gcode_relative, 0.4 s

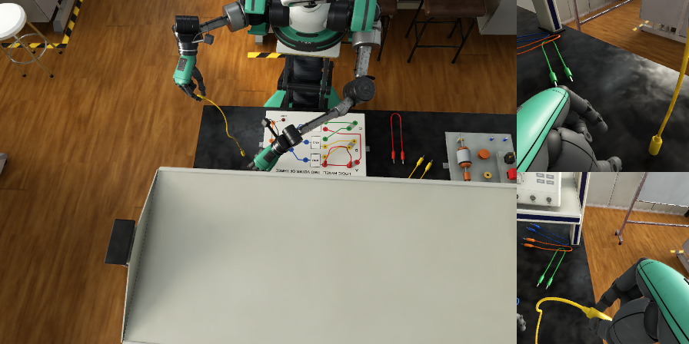R 571 -303 383, 16 33 -93, 91 -42 0, 0, tips 15 37 125, 16 58 126, 7 45 63, -10 43 56, -22 41 51. L 640 -142 62, -22 -48 -85, -91 42 0, 19, tips 15 -23 125, 15 -71 126, 7 -44 74, -10 -40 66, -22 -39 60. Base. Camera 1227 91 1396, -37 -14 -92, -17 98 -8

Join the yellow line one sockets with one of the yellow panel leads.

T1 G91 G1 X0.0 Y0.0 Z0.0 A0.0 B0.0 C0.0 S0.5
T2 G91 G1 X-24.6 Y-26.5 Z-12.5 A1.0 B1.5 C0.0 S19.2
